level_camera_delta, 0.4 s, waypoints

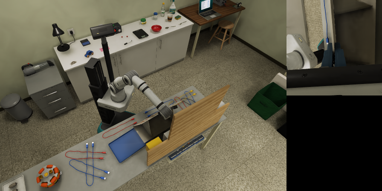R 150 1196 780, 0 83 55, 47 49 -73, 3. Base. Camera 1481, 0 78 62, 100 1 0

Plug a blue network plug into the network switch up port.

R356486444500476501497 B500500500
